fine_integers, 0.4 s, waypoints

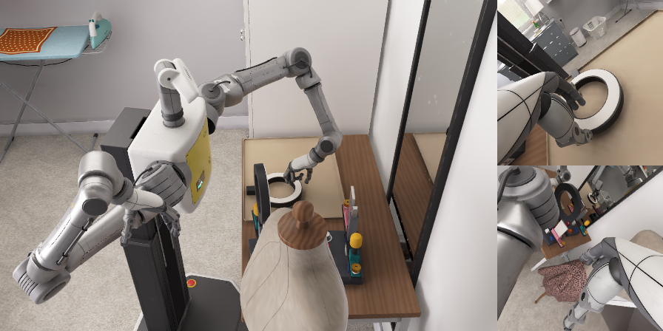R 129 -426 571, -3 -23 -97, 76 63 -17, 104, tips 9 -10 133, 25 112 135, 7 113 135, -11 113 131. L 397 363 77, 0 0 -100, 98 22 0, 46, tips 13 -19 134, 26 -81 135, 7 -82 135, -11 -44 71. Base. Camera 588 -1190 1515, -19 73 -65, 98 22 -4
12926,-42581,57061,12769,27798,-3398,10370,875,-1004,13305,2489,11231,13490,652,11271,13533,-1137,11314,13133,39699,36315,7680,-19601,-24521,59,4621,1344,-1947,13431,2600,-8145,13527,704,-8230,13532,-1115,-4351,7115,0,0,0

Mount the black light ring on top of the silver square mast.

12944,-42646,57032,12772,27806,-3394,10370,877,-993,13308,2491,11221,13493,654,11266,13535,-1140,11305,13136,39479,37542,2338,-19440,-24683,-34,4618,1310,-1947,13428,2597,-8149,13525,699,-8158,13525,-1114,-4350,7124,1,-5,-2
